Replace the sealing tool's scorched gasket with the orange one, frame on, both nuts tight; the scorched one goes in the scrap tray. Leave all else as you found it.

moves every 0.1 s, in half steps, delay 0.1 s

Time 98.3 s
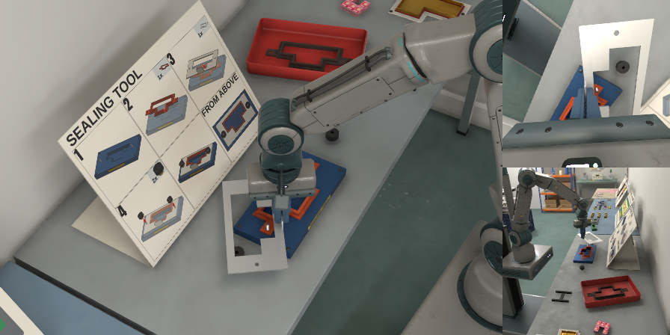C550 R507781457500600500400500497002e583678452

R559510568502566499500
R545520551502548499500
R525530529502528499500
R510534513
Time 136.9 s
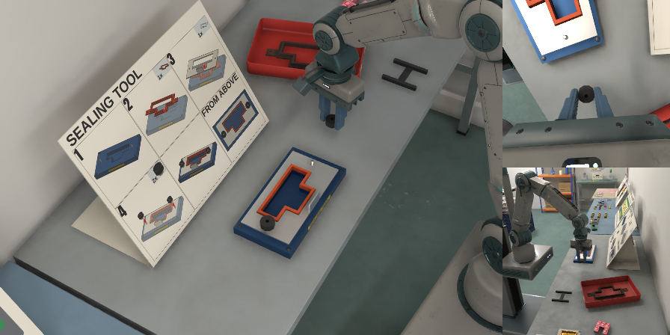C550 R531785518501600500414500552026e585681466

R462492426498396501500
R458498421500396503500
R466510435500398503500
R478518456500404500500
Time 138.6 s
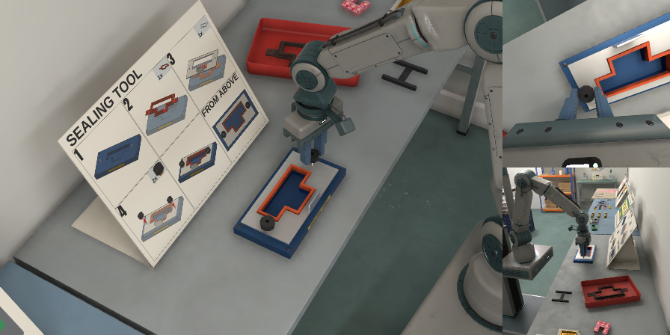C550 R521790498500600500427500432026e584681466

R500510500
hold
R500502500
hold
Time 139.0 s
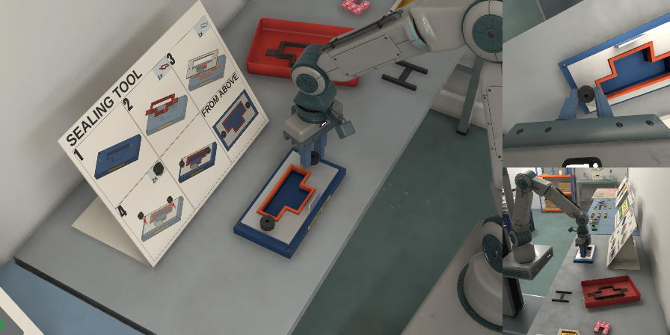C550 R521791498500600500427500432026e584682466

hold
R500502500500546500500
R500502500500594500500
R500502500502616499500
R500502500502618499500
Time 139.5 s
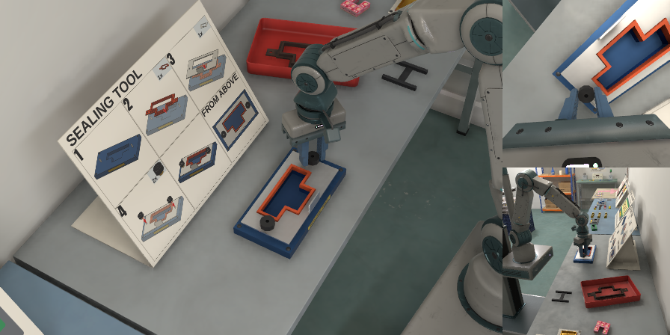C550 R521791498500600500402500479026e582681464

R500502500500620497500
R500502500500620497500
R500502500500618497500
R500502500502618499500
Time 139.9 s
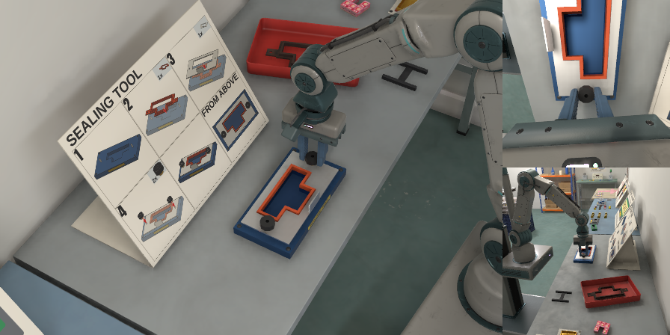C550 R521791498500600500421500561026e580681461

R500502500502618499500
R500502500499618498500
R500502500499618498500
R500502500499618498500
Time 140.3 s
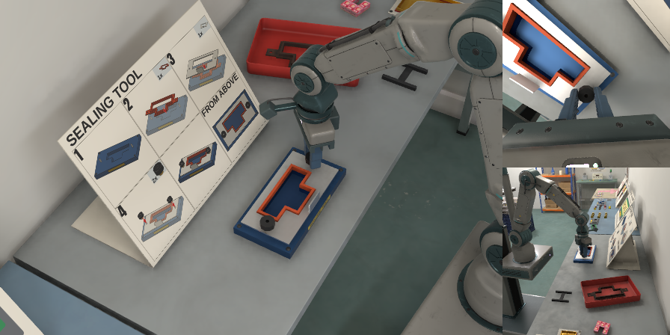C550 R521791498500600500484500599026e578680458

R500502500502618499500
R500502500502618499500
R500502500500618500500
R500502500500618500500
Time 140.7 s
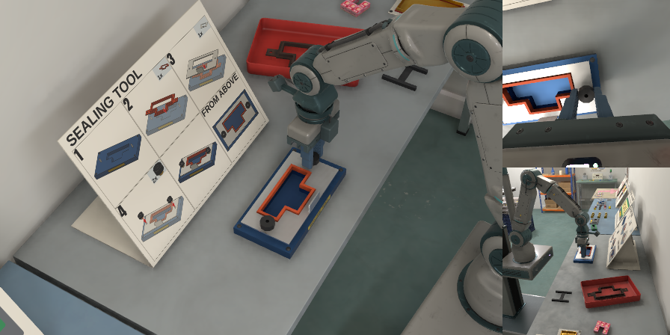C550 R521791498500600500564500577026e576680455

R500502500502618499500
R500502500502618499500
R500502500500618500500
R500502500500618500500
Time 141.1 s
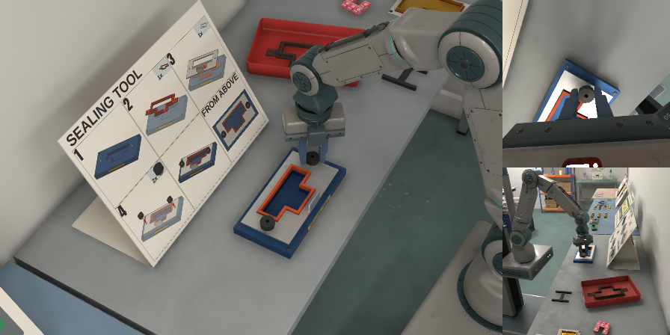C550 R521791498500600500600500491026e573680452

R500502500500618497500
R500502500502618499500
R500502500502618499500
R500502500502618499500
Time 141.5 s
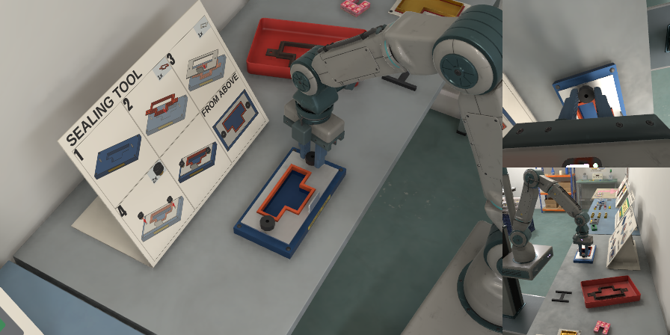C550 R521792498500600500566500425026e572681450

R500502500500618500500
R500502500500602500514
R500502500500520500511
R500502500500432500500
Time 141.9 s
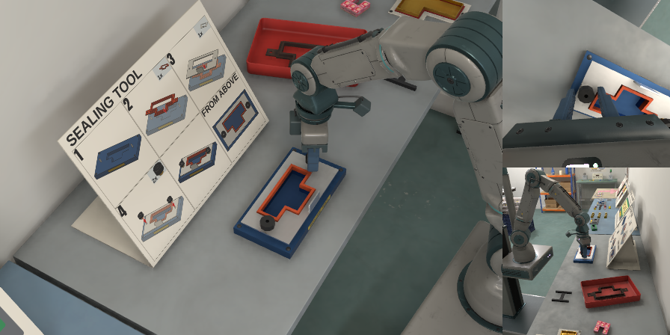C550 R521792498500600500503500400037e569681447

R501500502500386500500
R501498502500378500500
R500498500498376501500
R500500500498376501500
